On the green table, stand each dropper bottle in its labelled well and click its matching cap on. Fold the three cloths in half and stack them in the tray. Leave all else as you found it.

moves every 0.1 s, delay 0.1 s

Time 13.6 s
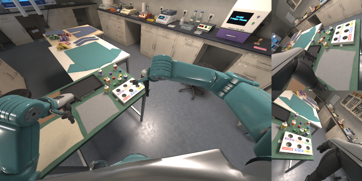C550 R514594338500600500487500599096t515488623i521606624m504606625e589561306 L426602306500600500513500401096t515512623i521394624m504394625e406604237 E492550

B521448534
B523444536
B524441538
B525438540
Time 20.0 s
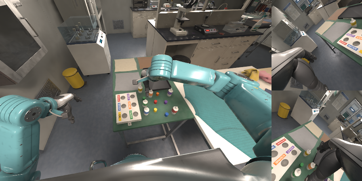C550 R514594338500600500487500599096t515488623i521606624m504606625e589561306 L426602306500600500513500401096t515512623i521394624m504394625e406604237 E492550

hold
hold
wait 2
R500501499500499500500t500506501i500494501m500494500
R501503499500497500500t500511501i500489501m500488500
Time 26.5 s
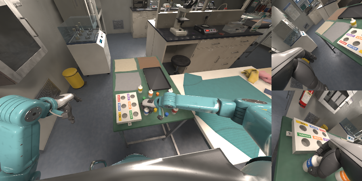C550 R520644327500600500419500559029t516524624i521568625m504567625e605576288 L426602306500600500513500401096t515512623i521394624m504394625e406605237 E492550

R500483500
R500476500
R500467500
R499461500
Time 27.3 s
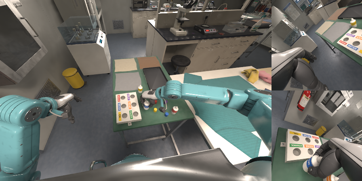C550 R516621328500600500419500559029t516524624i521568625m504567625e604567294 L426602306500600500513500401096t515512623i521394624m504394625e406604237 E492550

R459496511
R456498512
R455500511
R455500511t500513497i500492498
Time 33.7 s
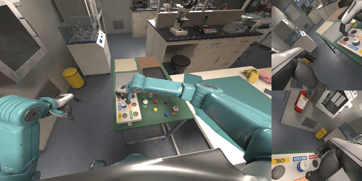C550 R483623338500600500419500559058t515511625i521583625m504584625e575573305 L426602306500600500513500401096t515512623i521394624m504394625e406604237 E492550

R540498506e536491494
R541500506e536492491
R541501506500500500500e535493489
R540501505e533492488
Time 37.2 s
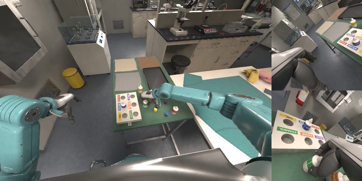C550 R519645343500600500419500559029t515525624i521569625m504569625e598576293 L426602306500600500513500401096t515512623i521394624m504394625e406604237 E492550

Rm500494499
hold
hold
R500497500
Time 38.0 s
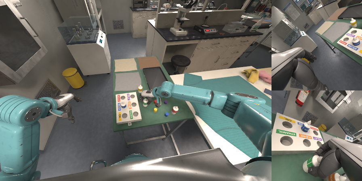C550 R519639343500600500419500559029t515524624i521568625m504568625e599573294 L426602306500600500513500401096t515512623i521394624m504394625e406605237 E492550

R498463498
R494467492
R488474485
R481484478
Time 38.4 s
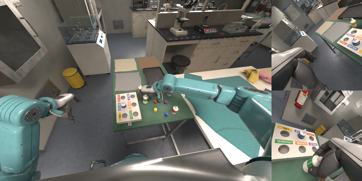C550 R516625340500600500419500559029t515524624i521568625m504568625e601568296 L426602306500600500513500401096t515512623i521394624m504394625e406605237 E492550

R475493471
R472499467
R473502468
R477509473
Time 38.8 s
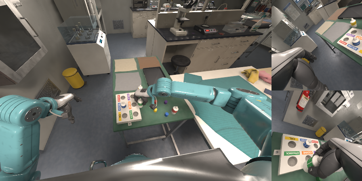C550 R505624328500600500419500559029t515524624i521568625m504568625e596573296 L426602306500600500513500401096t515512623i521394624m504394625e406604237 E492550

R482516480
R490520488
R496521495
R499517498
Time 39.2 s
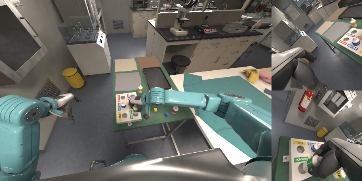C550 R500631322500600500419500559029t515524624i521568625m504568625e592579295 L426602306500600500513500401096t515512623i521394624m504394625e406604237 E492550

R500511500
R500505500
R500502500
hold
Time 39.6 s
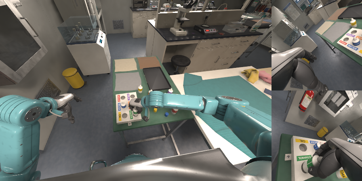C550 R500634322500600500419500559029t515524624i521568625m504568625e592580294 L426602306500600500513500401096t515512623i521394624m504394625e406604237 E492550

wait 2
R500500501
R500502501
R500504501
R500506500e499499502
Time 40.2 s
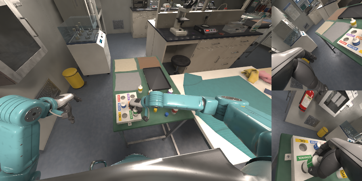C550 R500635322500600500419500559029t515524624i521568625m504568625e591580294 L426602306500600500513500401096t515512623i521394624m504394625e406604237 E492550

R500506500e499499502
R500505501e499501500
R500505500
R500506500
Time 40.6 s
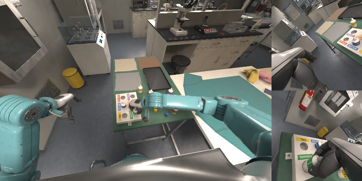C550 R500638322500600500419500559029t515524624i521568625m504568625e591580294 L426602306500600500513500401096t515512623i521394624m504394625e406604237 E492550

R500506500
R500506500
R500506499
R500506499
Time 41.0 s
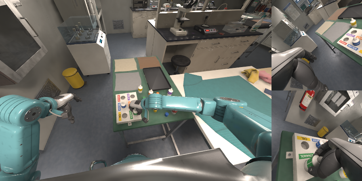C550 R500640322500600500419500559029t515524624i521568625m504568625e591581293 L426602306500600500513500401096t515512623i521394624m504394625e406604237 E492550

R500505500
R500505501
R500505500
R500505500
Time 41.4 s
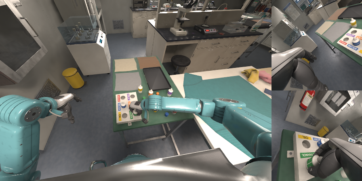C550 R500642322500600500419500559029t515524624i521568625m504568625e591582293 L426602306500600500513500401096t515512623i521394624m504394625e406604237 E492550

R500504500
hold
hold
Rt501510498i499493498m500496498
Rt500503500i500498500m500499500
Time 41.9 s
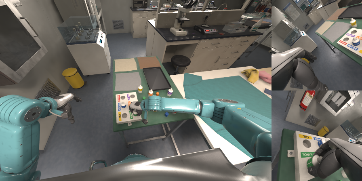C550 R500643322500600500419500559029t515524624i521568625m504568625e590583293 L426602306500600500513500401096t515512623i521394624m504394625e406604237 E492550

Rt500499500i500501500m500501500
Rt500499500i500502500m500502500
Rt500499500i500502500m500502500
Rt500498500i500503500m500503500
Rt500495500i500506500m500506500
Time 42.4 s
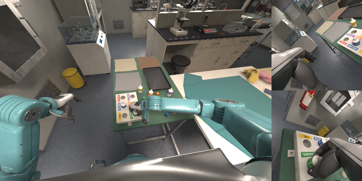C550 R500643322500600500419500559034t515522625i521570626m504571625e590583293 L426602306500600500513500401096t515512623i521394624m504394625e406604237 E492550

Rt500490500i500511500m500511500
Ri500510500m500510500
hold
hold
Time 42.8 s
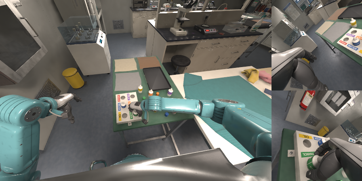C550 R500643322500600500419500559055t515512625i521582626m504582625e590583293 L426602306500600500513500401096t515512623i521394624m504394625e406604237 E492550

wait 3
R500497500t501498500i500501500m500501500
R500492500
R500483500i500501500
R500476500
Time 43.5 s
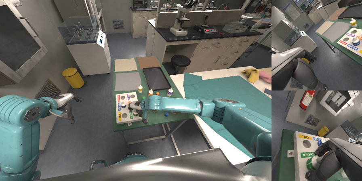C550 R500641322500600500419500559057t515510625i521583626m504583625e591582293 L426602306500600500513500401096t515512623i521394624m504394625e406604237 E492550

R500468501
R500464502
R501467508
R503474515
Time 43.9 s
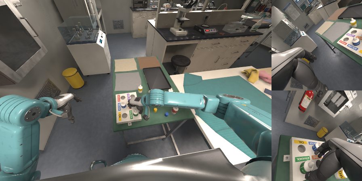C550 R500628323500600500419500559058t515510625i521583626m504583625e592576297 L426602306500600500513500401096t515512623i521394624m504394625e406604237 E492550

R505484526e500483510
R506493534
R506498539
R506500541
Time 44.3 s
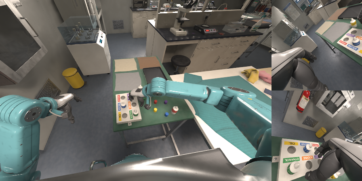C550 R502622334500600500419500559058t515510625i521583626m504583625e592571300 L426602306500600500513500401096t515512623i521394624m504394625e406604237 E492550

R507500542
R508500541
R507500541
R507500541
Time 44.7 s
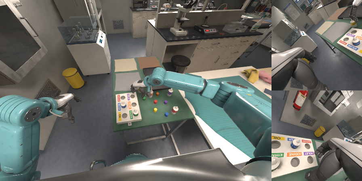C550 R505622351500600500419500559058t515510625i521583626m504583625e588568304 L426602306500600500513500401096t515512623i521394624m504394625e406604237 E492550

R507500541
R507500541
R507501539
R507504537
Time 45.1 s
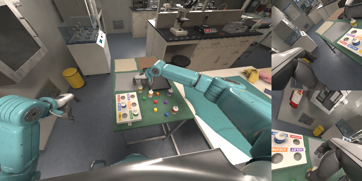C550 R508622368500600500419500559058t515510625i521583626m504583625e580566307 L426602306500600500513500401096t515512623i521394624m504394625e406604237 E492550

R505513529
R504522520
R502532510
R501537503
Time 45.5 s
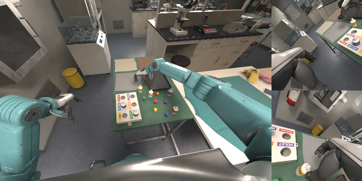C550 R510629379500600500419500559058t515510625i521583626m504583625e570569309 L426602306500600500513500401096t515512623i521394624m504394625e406604237 E492550

R500535500
R501529500
R501520500
R500513500
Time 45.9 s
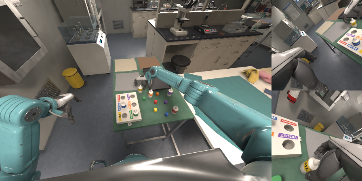C550 R511642379500600500419500559058t515510625i521583626m504583625e563574307 L426602306500600500513500401096t515512623i521394624m504394625e406604237 E492550

R500506500
hold
hold
hold
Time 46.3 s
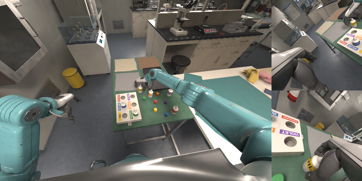C550 R511645379500600500419500559058t515510625i521583626m504583625e562574307 L426602306500600500513500401096t515512623i521394624m504394625e406604237 E492550

Rt500505500i500495500m500495500
hold
Ri500495500m500495500
Rt500504500i500495500m500495500
Rt500504500i500495500m500495500
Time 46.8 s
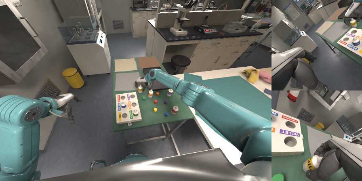C550 R511644379500600500419500559047t516515625i521577626m504577625e562574307 L426602306500600500513500401096t515512623i521394624m504394625e406604237 E492550

Rt500504500i500495500m500495500
Rt499504500i500494500m500495500
Rt499504500i500494500m500495500
Rt500505500i500494500m500495500
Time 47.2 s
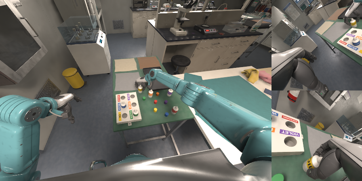C550 R511644379500600500419500559036t515520625i521570626m504571625e562574307 L426602306500600500513500401096t515512623i521394624m504394625e406604237 E492550

Rt500505500i500494500m500495500
Rt500501500i500499500m500495500
Rm500494500
Rt500506499i500496499m500499499
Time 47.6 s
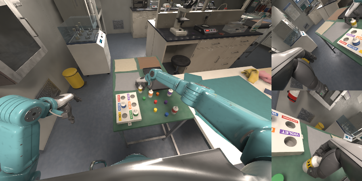C550 R511644379500600500419500559032t515520625i521568626m504566626e562574307 L426602306500600500513500401096t515512623i521394624m504394625e406604237 E492550

Rt501512498i500492498m500499499
hold
Rt501511498m501497499
Rt501511497i499492498
hold
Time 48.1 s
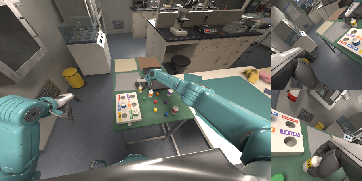C550 R511644379500600500419500559029t515523625i522566626m504566625e562574307 L426602306500600500513500401096t515512623i521394624m504394625e406604237 E492550

Rt500512498
hold
hold
R500496500i499491498m500496499
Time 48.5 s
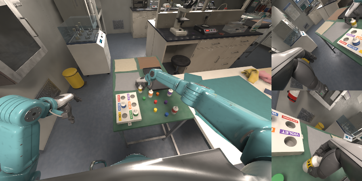C550 R511644379500600500419500559029t515523625i521566626m504567625e562574307 L426602306500600500513500401096t515512623i521394624m504394625e406604237 E492550

R500491501t501513497m500496498
R500482501e510490505
R500474500e516486507
R500465500e519484506
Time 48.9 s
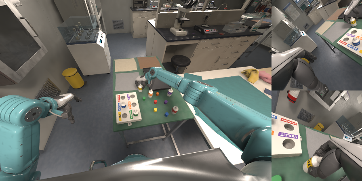C550 R511638380500600500419500559029t515523625i521566626m504566625e567571308 L426602306500600500513500401096t515512623i521394624m504394625e406605237 E492550

R500459499t502514497i500490497
R498457497m500495499
R497461493
R492470484
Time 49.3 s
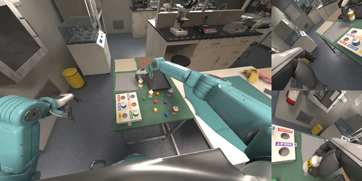C550 R510621378500600500419500559028t515523625i522566626m504566625e574564310 L426602306500600500513500401096t515512623i521394624m504394625e406604237 E492550

R487481474
R483492465499499499500
R481498460
R479500457
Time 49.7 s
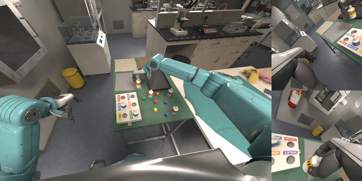C550 R503616365501600500419501558028t516523625i522566626m504566625e580563308 L426602306500600500513500401096t515512623i521394624m504394625e406605237 E492550

R479500457e507503497
R479499457e503503498
R480500457e500506498
R479500457e496508498
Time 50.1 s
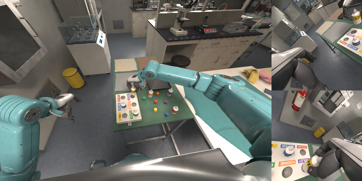C550 R495616347501600500419501558028t516523625i522566626m504566625e582565307 L426602306500600500513500401096t515512623i521394624m504394625e406604237 E492550

R479501457e493509498
R479500458e490509499
R479501458e488510499
R482505462
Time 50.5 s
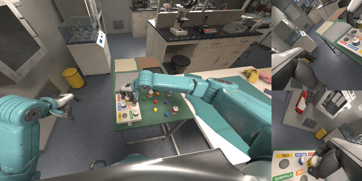C550 R486616329501600500419501558028t516523625i522566626m504566625e578569307 L426602306500600500513500401096t515512623i521394624m504394625e406604237 E492550

R484511468
R490523478
R494531488
R498533495
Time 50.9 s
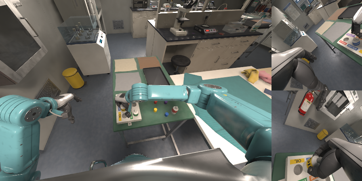C550 R481625319501600500419501558028t516523625i522566626m504566625e574576304 L426602306500600500513500401096t515512623i521394624m504394625e406604237 E492550

R499529499
R501521500
R501513500
hold
